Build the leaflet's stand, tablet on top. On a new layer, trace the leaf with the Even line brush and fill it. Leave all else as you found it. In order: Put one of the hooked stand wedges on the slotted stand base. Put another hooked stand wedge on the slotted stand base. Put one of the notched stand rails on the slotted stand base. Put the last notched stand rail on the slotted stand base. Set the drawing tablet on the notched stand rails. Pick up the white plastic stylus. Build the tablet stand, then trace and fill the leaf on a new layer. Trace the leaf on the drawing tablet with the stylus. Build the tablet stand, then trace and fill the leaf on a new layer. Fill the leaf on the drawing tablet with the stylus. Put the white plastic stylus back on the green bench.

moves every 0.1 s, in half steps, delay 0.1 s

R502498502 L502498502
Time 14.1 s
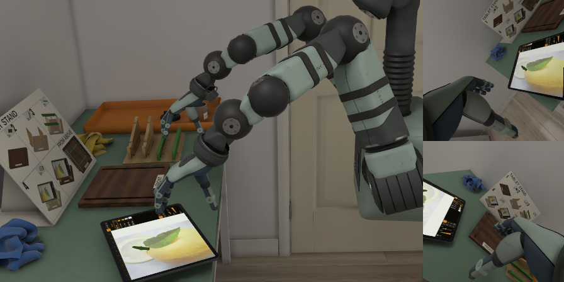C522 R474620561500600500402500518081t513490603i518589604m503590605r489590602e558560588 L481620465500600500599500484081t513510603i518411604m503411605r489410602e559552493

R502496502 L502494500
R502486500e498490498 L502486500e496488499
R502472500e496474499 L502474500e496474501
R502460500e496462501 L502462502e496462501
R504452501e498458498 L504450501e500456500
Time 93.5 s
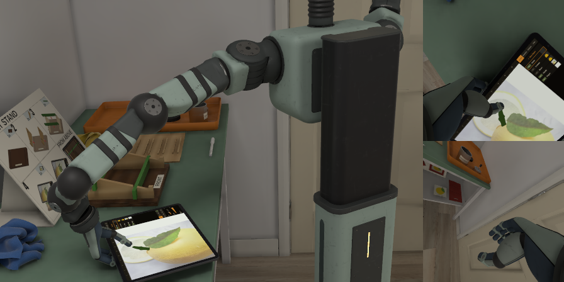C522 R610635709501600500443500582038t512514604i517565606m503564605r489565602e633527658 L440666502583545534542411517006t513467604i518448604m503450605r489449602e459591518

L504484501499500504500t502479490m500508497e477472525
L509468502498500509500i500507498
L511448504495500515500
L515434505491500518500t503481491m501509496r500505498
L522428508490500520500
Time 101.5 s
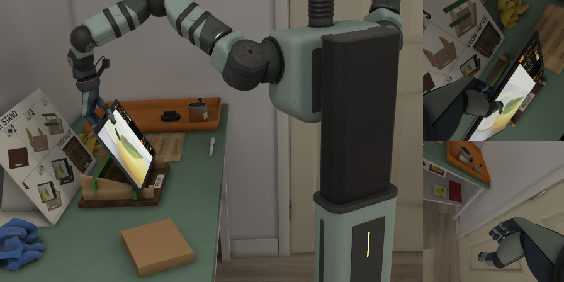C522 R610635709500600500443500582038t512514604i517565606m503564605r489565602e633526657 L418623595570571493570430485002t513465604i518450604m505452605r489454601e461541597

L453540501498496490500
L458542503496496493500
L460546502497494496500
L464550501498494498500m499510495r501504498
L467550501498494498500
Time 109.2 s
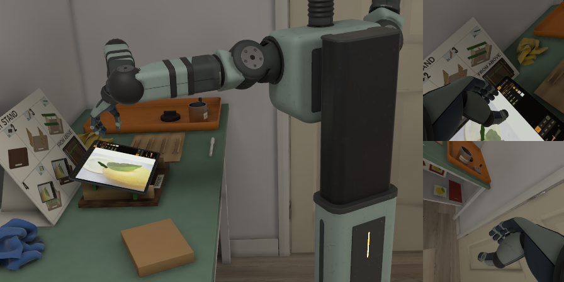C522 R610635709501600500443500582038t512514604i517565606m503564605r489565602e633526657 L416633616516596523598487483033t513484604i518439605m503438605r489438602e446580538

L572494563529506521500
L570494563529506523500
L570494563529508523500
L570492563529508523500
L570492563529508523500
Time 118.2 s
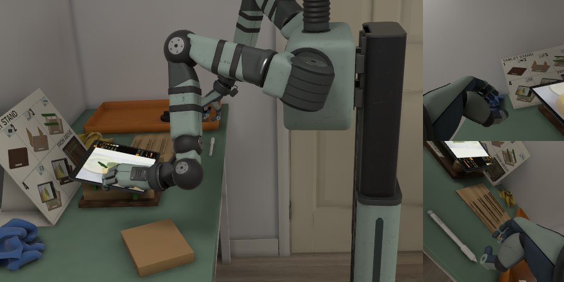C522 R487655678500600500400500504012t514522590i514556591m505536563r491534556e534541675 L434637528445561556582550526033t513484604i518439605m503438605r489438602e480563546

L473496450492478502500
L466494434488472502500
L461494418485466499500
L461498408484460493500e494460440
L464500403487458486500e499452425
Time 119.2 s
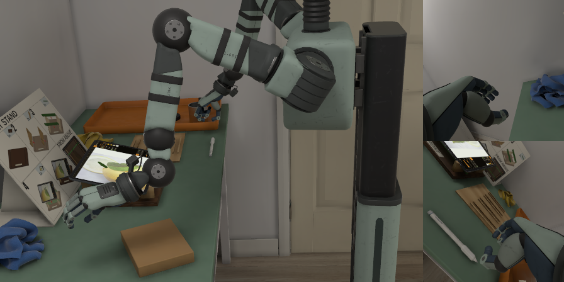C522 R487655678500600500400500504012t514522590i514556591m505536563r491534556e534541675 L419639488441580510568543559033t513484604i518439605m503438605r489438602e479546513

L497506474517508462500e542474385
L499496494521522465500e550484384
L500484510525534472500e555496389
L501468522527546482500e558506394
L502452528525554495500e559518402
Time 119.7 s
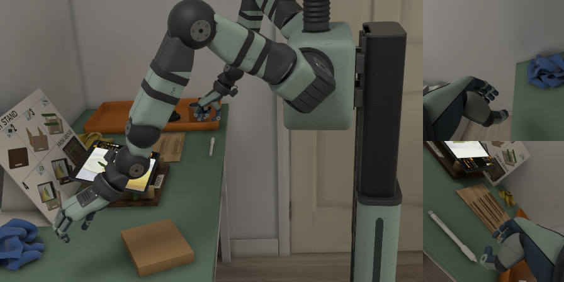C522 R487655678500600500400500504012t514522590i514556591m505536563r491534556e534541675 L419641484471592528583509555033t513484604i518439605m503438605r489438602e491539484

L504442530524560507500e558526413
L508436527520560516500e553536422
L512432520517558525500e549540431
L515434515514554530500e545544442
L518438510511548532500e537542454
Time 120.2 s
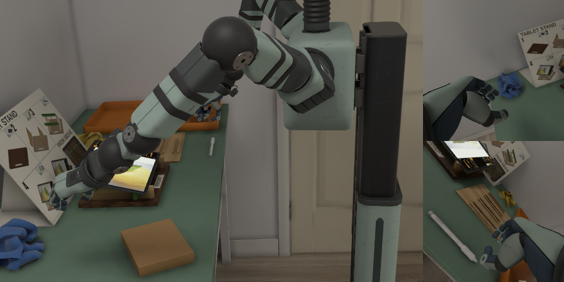C522 R487655678500600500400500504012t514522590i514556591m505536563r491534556e534541675 L420626492487582556599510509033t513484604i518439605m503438605r489438602e506546461

L520446506507542533500e531540463
L519454502506534531500e525536470
L518468500505524525500e518530478
L514476499502516518500e511522485
L510486500500510510500
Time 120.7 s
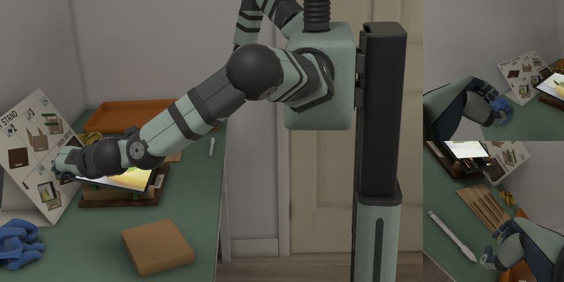C522 R487655678500600500400500504012t514522590i514556591m505536563r491534556e534541675 L424613493487574566590537477033t513484604i518439605m503438605r489438602e514555452

hold
hold
hold
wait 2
L503498504
hold
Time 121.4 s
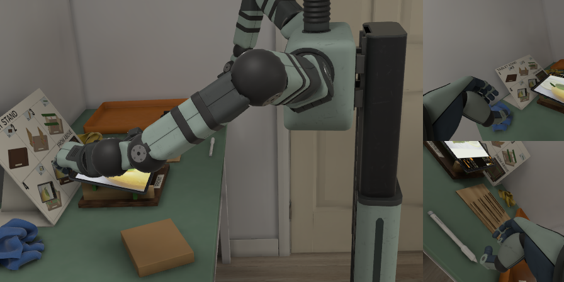C522 R487655678500600500400500504012t514522590i514556591m505536563r491534556e534541675 L425611493486574566587541473033t513484604i518439605m503438605r489438602e515557451

hold
L504498501
hold
L504498501500500502500
R502502502 L504508511502500502500
R502506502 L505522525504502501500
R502510502 L505542546506504501500
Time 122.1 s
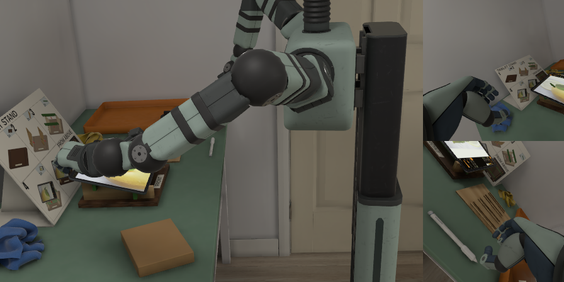C522 R487655678500600500400500504012t514522590i514556591m505536563r491534556e534542675 L425612494486573567587541473033t513484604i518439605m503438605r489438602e515557451

R504512501 L506558560507504503500
R504514501 L508570570509504504500
R505516503 L511572575511504504500
R505516503 L512574577511506504500
R505516503 L510574578509506504500
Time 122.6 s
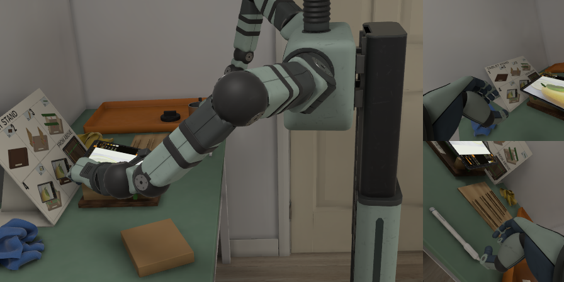C522 R488658678500600500400500504012t514522590i514556591m505536563r491534556e533545677 L426627510487568572585545473033t513484604i518439605m503438605r489438602e506567453

R504514501 L509572574509504504500
R504512501 L510568569509504504500
R504510501498502500500 L509552553509504502500
R504508501 L507534535
R504504499 L506514517
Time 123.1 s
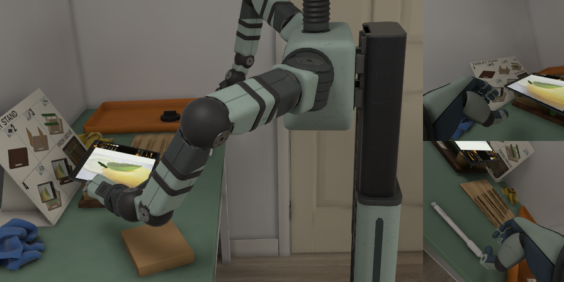C522 R488662679500600500400500505012t514522590i514556591m505536563r491534556e532548679 L428644528489562578582550473033t513484604i518439605m503438605r489438602e492580463

hold
L502500500
hold
hold
hold
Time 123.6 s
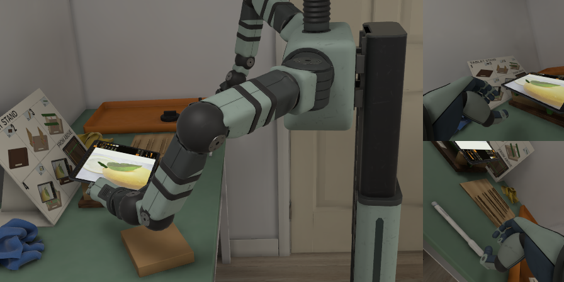C522 R488663679500600499400500505012t514522590i514556591m505536563r491534556e532549679 L428646531489561578582550473033t513484604i518439605m503438605r489438602e491582465

hold
R502498502
R504500501
R502500502
hold
R502498500
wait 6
R502510502
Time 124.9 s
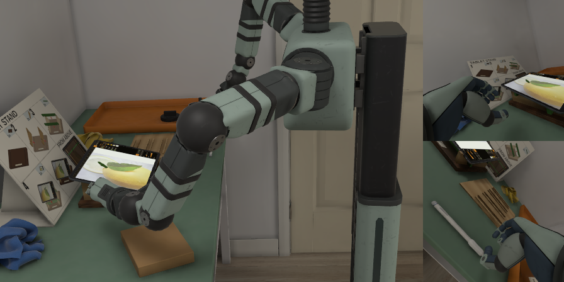C522 R489663679500600499400500505012t514522590i514556591m505536563r491534556e533549679 L428646531489561578582550473033t513484604i518439605m503438605r489438602e491582465

R505524503
R507534505502500502500
R507538503
R505536503
R504530501
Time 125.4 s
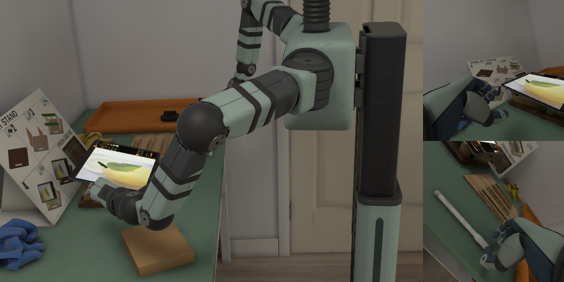C522 R489671680500600500400500505012t514522590i514556591m505536563r491534556e531555681 L428646531489561578582550473033t513484604i518439605m503438605r489438602e491582465

R504522501
R502514500
R502506500
hold
hold
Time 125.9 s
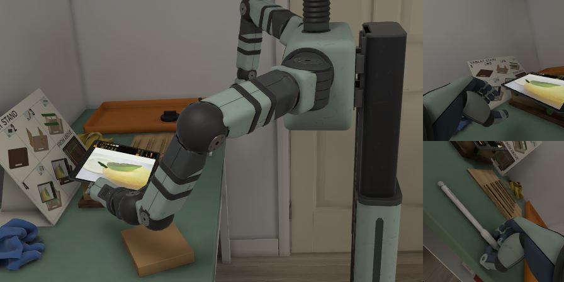C522 R490675680500600501400500505012t514522590i514556591m505536563r491534556e530560682 L428646531489561578582550473033t513484604i518439605m503438605r489438602e491582465

hold
R500502500
R500504500
hold
L502498500
Ri499501501
Rt500500501
Rt501501501i500500501
Rt500505501i500496501
hold
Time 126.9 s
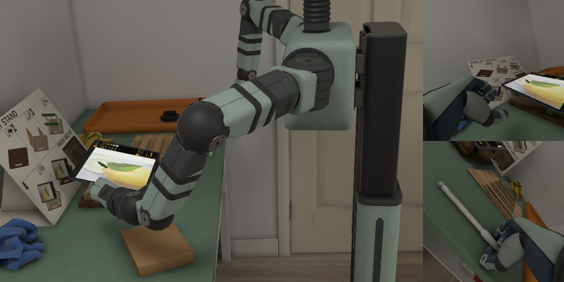C522 R490675680499600501400499505011t514522590i514556591m505536563r491534556e530561682 L428646531489561578582550473033t513484604i518439605m503438605r489438602e491582465

Rt500504500i500495500
Ri501495500
Rt501502500i501495500
Rt500498500i500499500
Rt500501499i500498499m500500498r500500499
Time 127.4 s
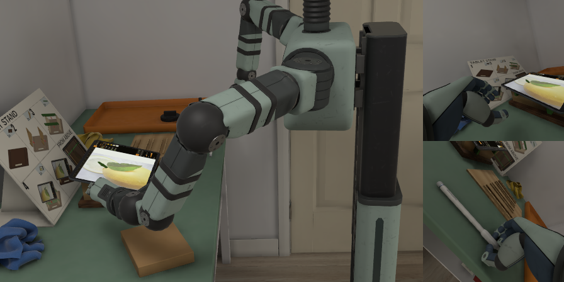C522 R489675680499600501400499505005t514526591i515550591m505536563r491534556e530561682 L428646531489561578582550473033t513484604i518439605m503438605r489438602e491582465

Rt501504497i501496497m500500497r500500497
Rt501506497i501495497
Rt501506498i501494498m500500497
R504496499t501506498m500500497r500500498
R504492499r500500498
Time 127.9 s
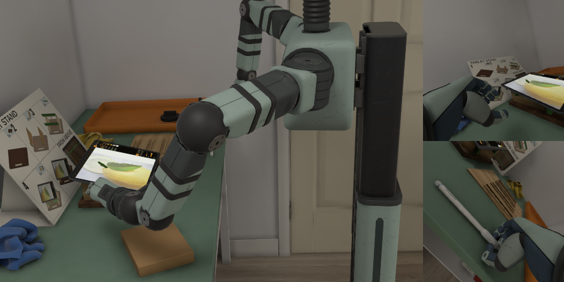C522 R489676680500600501400500505003t515527589i516549590m505536560r491534553e530561682 L428646531489561578582550473033t513484604i518439605m503438605r489438602e491582465

R502488500t501507498i501494498m500500497r500500498
R500482500r500500498
R502478500
R502472500i501493497m500500498r500500498
R502466500
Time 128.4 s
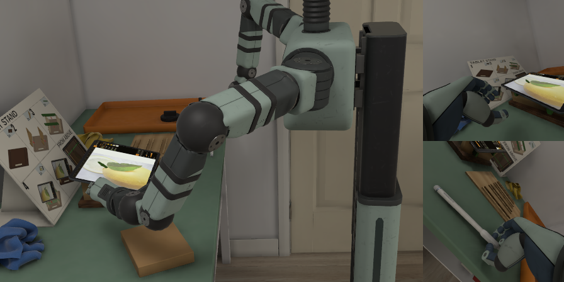C522 R490672680500600501400500505003t515527590i516549591m505537556r491534550e531558682 L428646531489561578582550473033t513484604i518439605m503438605r489438602e491582465

R502462500m500500498r500501498
R502474498
hold
Ri501494497m500501499r500501499
R502500502
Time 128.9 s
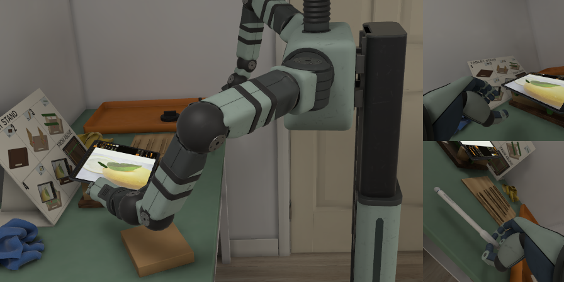C522 R490666680500600501400500505003t515527590i515548591m505537554r491535548e532552680 L428646531489561578582550473033t513484604i518439605m503438605r489438602e491582465

R502496502498500500500
R502482502496502503500
R502462502491506508500
R504434499486512511500
R504410501481518516500
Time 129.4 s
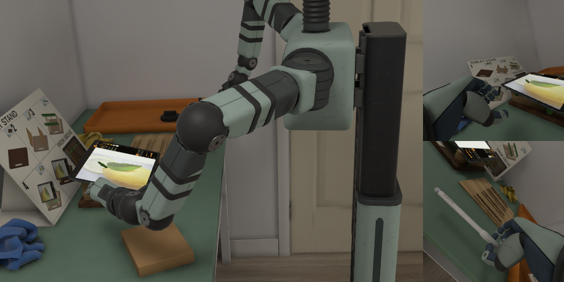C522 R490662680497600498400498507003t515527590i515548591m505538553r491536547e535549680 L428646531489561578582550473033t513484604i518439605m503438605r489438602e491582465

R495404495477522519500
R481410488473522520500
R460432474473522518500e527476494
R439452460475522517500
R422474449477520519500
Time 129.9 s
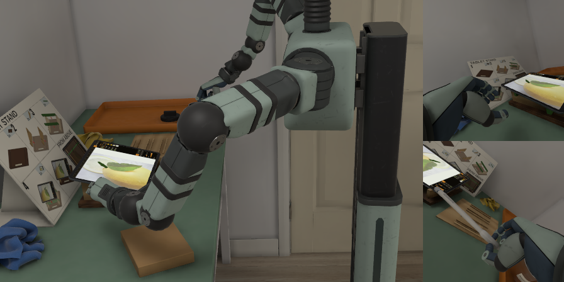C522 R485640677480596479405486527003t515527590i515548591m505538553r491536547e547537678 L428646530489561578582550473033t513484604i518439605m503438605r489438602e491582465

R415490442479518517500
R412498439479518517500
R411498437479518517500
R411500437479518517500
R412500439481518516500
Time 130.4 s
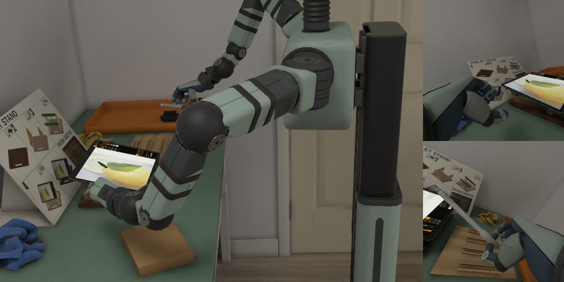C522 R462637661461586466414479547003t515527590i515548591m505538553r491536547e536543678 L428646531489561578582550473033t513484604i518439605m503438605r489438602e491582465

R409500437479518517500
R411498437479518517500
R412498439479518517500
R412498439481518516500
R412500439481518516500
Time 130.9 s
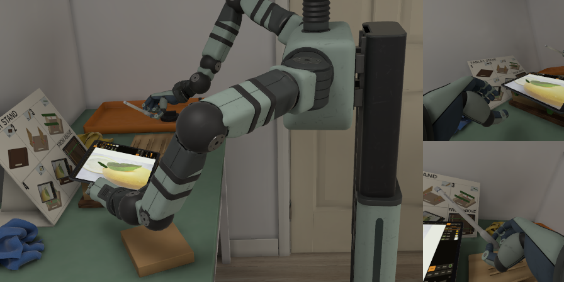C522 R437637645443572460426478564003t515527590i515548591m505538553r491536547e518552670 L428646531489561578582550473033t513484604i518439605m503438605r489438602e491582465

R412500439479520517500
R412500439479520515500
R412500439479518515500
R417502442480518514500
R426510448482516514500
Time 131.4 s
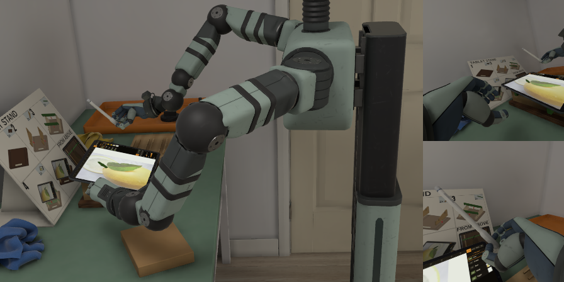C522 R412637628428555459441482579003t515527590i515548591m505538553r491536547e503566657 L428646530489561578582550473033t513484604i518439605m503438605r489438602e491582465

R450520465490510510500
R479528486495506505500
R498518498
R503506504
hold
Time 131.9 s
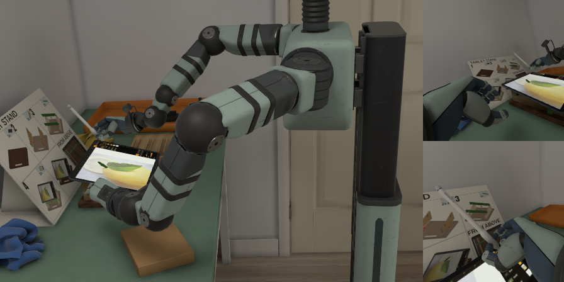C522 R400641620421546461449485585003t515527590i515548591m505538553r491536547e496578647 L428647530489561578582550473033t513484604i518439605m503438605r489438602e491582465

R502500502
hold
hold
hold
hold
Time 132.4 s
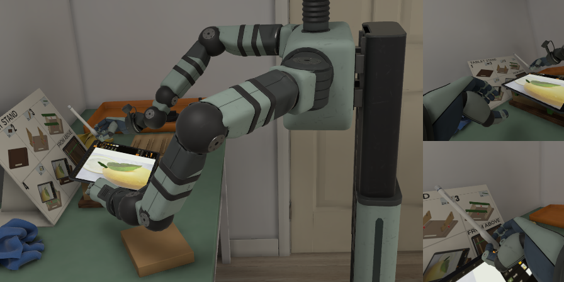C522 R400642621421546461449485585003t515527590i515548591m505538553r491536547e496578647 L428646530489561578582550473033t513484604i518439605m503438605r489438602e491582465

hold
R499502504
R495508507
R493512507
R496512509
R497510507
